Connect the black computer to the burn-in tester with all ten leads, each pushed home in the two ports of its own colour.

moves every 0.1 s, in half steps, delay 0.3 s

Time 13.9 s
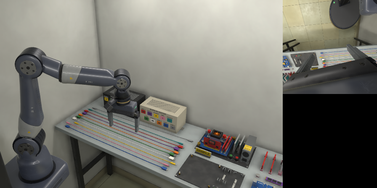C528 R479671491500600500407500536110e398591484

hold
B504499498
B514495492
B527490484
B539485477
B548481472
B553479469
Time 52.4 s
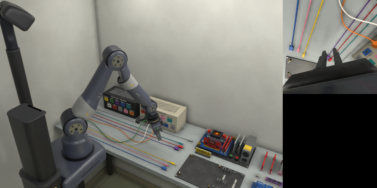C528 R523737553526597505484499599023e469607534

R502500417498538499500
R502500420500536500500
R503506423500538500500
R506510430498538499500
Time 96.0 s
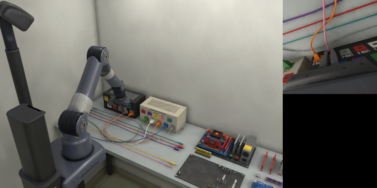C528 R468746639513597520416500554008e444621581

R499498494
hold
hold
R498498496500500500510
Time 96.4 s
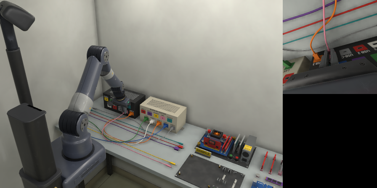C528 R468746639514597522416500554008e443620580

R498498496500500500509
hold
R499498497
R499490494
R495476492
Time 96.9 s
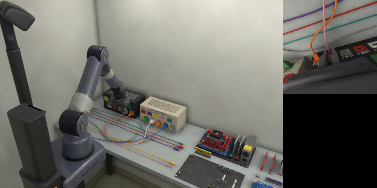C528 R468746639514597522416500554017e443620580

R484464492500492500500
R468460494499478502500
R455466499499468502500
R447480508500464500500
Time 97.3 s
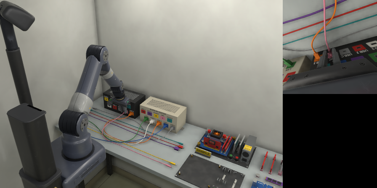C528 R467743638514596522415500553017e441617577

R441494514500464500496
R439500517500464500500
R439500517500464500500
R439498517500464500500
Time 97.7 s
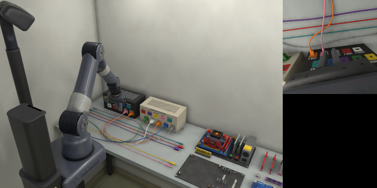C528 R457737639508597524405500532016e437613575

R441498517502464501500
R441498517502464501500
R439498517500464500500
R439498517500464500500
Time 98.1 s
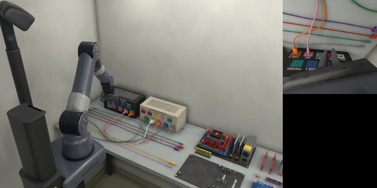C528 R445737643503597525400501508013e433613577

R441498517499464502500
R441498517499464502500
R440498518502464501500
R441500517502466501500
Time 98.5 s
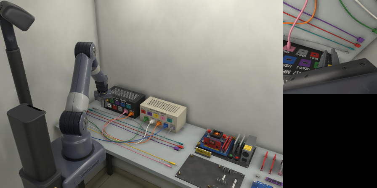C528 R432737647496597525402501481013e427614579

R441500517502466501500
R441500517500464500500
R440504518500464500500
R443510518500464500500
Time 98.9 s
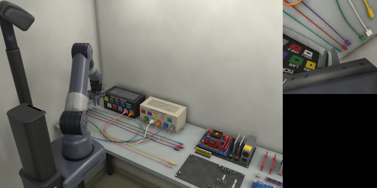C528 R418737651489597523411500455013e423617582

R451514516502464501500
R465518513502464501500
R481516507499474502500
R494508501500488500500
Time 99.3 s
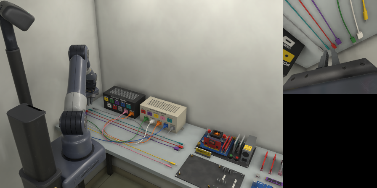C528 R404739656482597518429500430013e416622586

hold
hold
hold
hold
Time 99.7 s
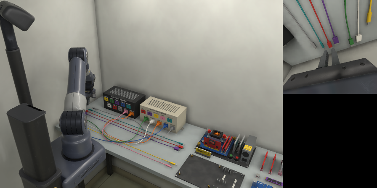C528 R400742657480597515441500419013e416625589

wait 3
R509510494499496502500
R518522488499492502500
R520528484500490500500
R517528485500492500500
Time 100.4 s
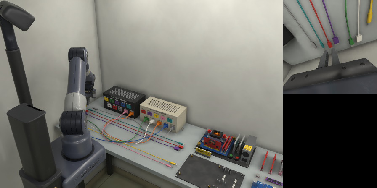C528 R400742657479597515441500419013e416625589

R511526490500496500500
R503524495
R499522497
R499518497
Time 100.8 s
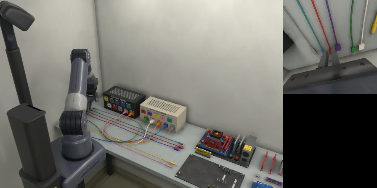C528 R404749654478597513446499416013e418628591

R501510498
R501506498502500501508
hold
hold
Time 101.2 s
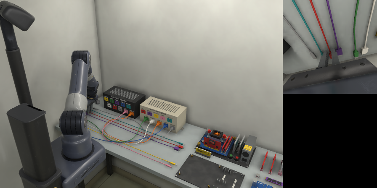C528 R404753654478597513446499416013e418631593

R499498497
R498498499
R491498503
R483498508
R481498511
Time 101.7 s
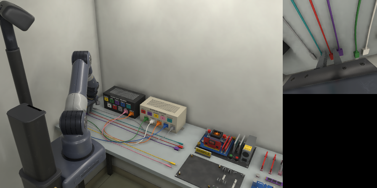C528 R404754654478597514446500416021e418631593

R482498510
R488500507
R496502502
hold
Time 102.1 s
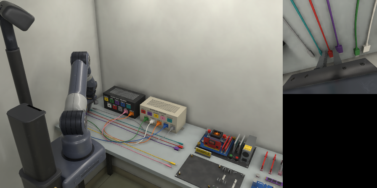C528 R401754657478597514446499416021e417632594

hold
R502500497500500500479
hold
hold
hold
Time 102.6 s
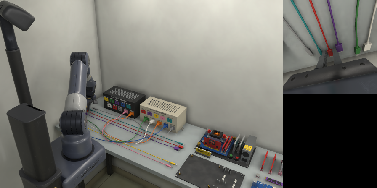C528 R399754657478596514446500416021e416633594

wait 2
R501486496
R501472496500502500500
R507462497500516500500
R512460496500530500500
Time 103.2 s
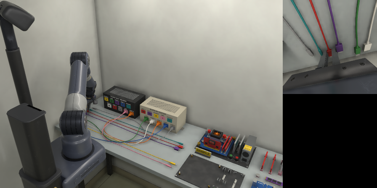C528 R400754657478597514446500416015e416632594

R523464494500536500500
R533472490500538500500
R537480488500536500500
R538486489500536500500
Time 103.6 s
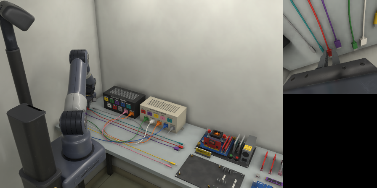C528 R401747657480597517434499425015e416626590

R541490489498538499500
R541494489499538497500
R541496489501538498500
R542498487500538500500
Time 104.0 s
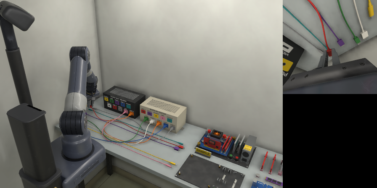C528 R410743655485597522415499447015e419622586

R542498487500536500500
R542498487500536500500
R542498487500538500500
R542498487500538500500
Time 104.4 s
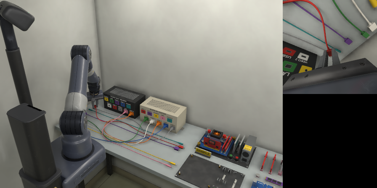C528 R419742653493597524404500473015e422620584

R541498489500536500500
R544498488500538500500
R542500487501538498500
R542498487501538498500
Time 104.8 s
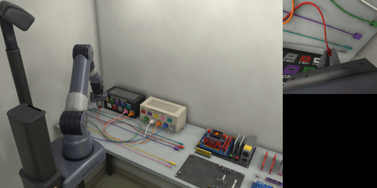C528 R428742651500597526400499501015e425619583

R541498489500538500500
R542500491500536500500
R539506495500536500500
R536512500500534500500
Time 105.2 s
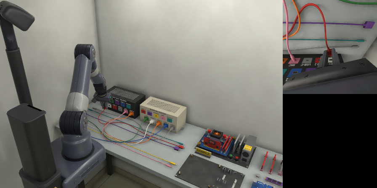C528 R437742648507597525405500530015e427618583

R526514505500522500500
R513512506
R505506503
hold
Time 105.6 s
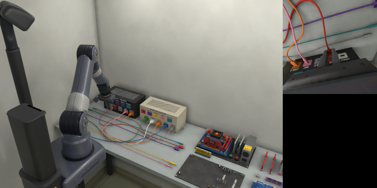C528 R445745648513597522415500553015e430621585

hold
hold
R501498498
R503498499
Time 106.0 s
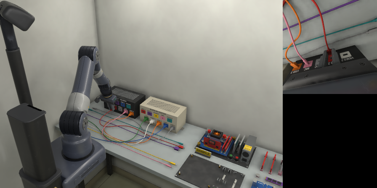C528 R446746649514597522416500554015e430622585

R505498503
R506498506
R507498507
R509498508
R511498512
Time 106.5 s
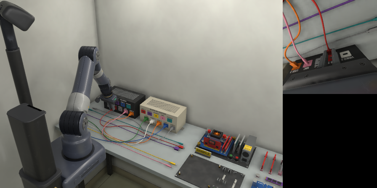C528 R447746650514597522416500554015e431623586

R512498515501500498500
R514498519
R515498522
R512498518
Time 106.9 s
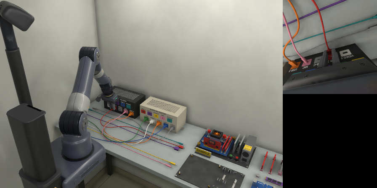C528 R447746651513597520416500554015e431623586

hold
R508498510
R503498502
R501498498
R499498494
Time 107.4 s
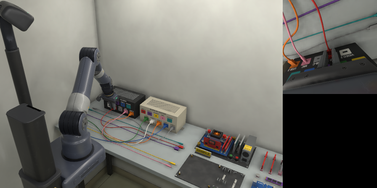C528 R448746652513597520416500554015e432624587

hold
hold
R499498494500500500510
R499498494500500500508
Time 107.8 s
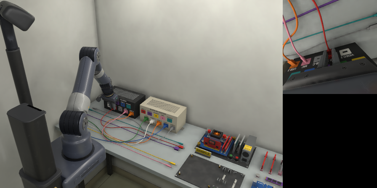C528 R448746652514597521416500554015e431623586

hold
R501498498
R501496498
R497484493
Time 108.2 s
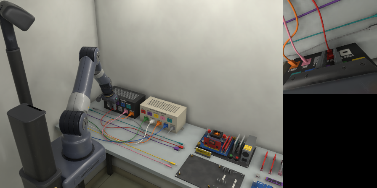C528 R448746652514597522416500554023e431623586

R490470489500498500500
R479460484500484500500
R465462480500470500500
R454474479500464500500
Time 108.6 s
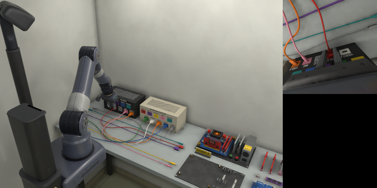C528 R447744651514597522416500554023e431622585

R444486483500462500492
R442494483500462500500
R440498482499464502500
R440500482501464503500
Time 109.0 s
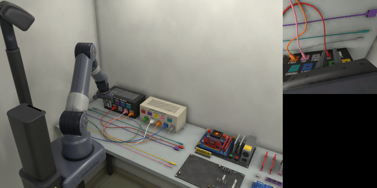C528 R437737647508597525405500530018e427615579

R442500483500464500500
R441498485500462500500
R439498484500462500500
R442498483502462501500
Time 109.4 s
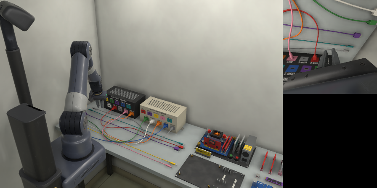C528 R424737644501597526400500503015e422613577

R442498483499464502500
R442498483499464502500
R442500483500462500500
R442500483500462500500
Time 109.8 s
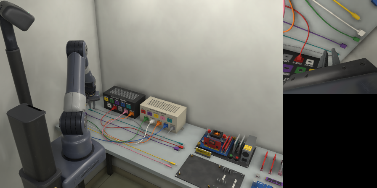C528 R413737641495597525403500478015e418612576

R439498484499462502500
R441500485501464503500
R442502486502464501500
R442508486500464500500
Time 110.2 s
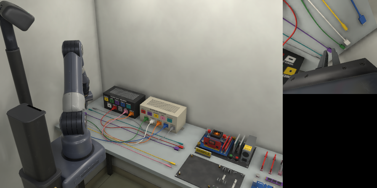C528 R399737637488597522413500451015e413611576

R444512490500462500500
R457518496500462500500
R473518501500466500500
R487512501499480502500
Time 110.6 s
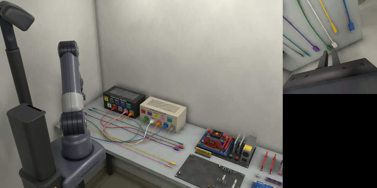C528 R386739634482597518430500429015e408612576

hold
R501500498502498501500
hold
hold
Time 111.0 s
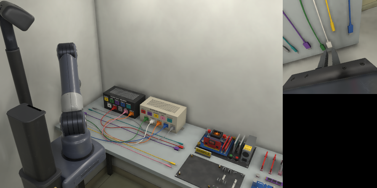C528 R381742635479597513445500416015e405616579

R501522498500498500510
R501546496500496500500
R501544496
R501530498
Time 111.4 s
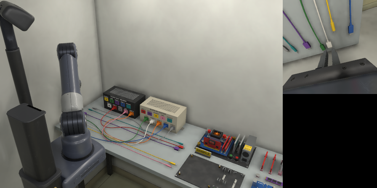C528 R381742635478597514446500416016e405616579

R501522498
R501518498
R501514498
R500510500
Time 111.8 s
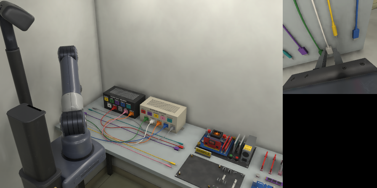C528 R381752634478597514447500415025e404622585

hold
R501500498
R501500498500500500475
hold
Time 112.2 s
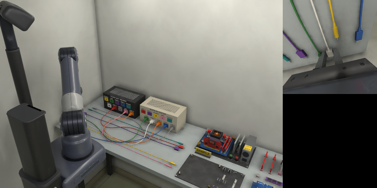C528 R381754635478597514447500415025e403624586

R501500498
hold
hold
hold
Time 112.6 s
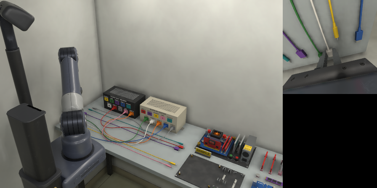C528 R381754635478597513447500415019e403624586

R501488498
R503472499500502500500
R509460501500516500500
R519456503500530500500
R531462508500536500500
R540470512500538500500
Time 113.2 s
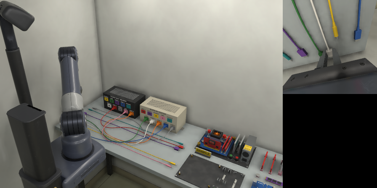C528 R381752635478597514447500415019e404622585

R546482513500538500500
R550488516500538500500
R551494514500538500500
R549498513501538498500
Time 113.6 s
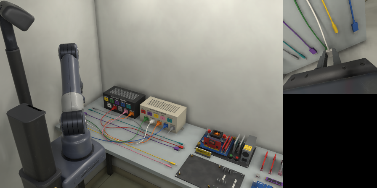C528 R388743637483597519425500434019e408616580

R551500514501538498500
R550498516500538500500
R550498516500538500500
R551498514500538500500
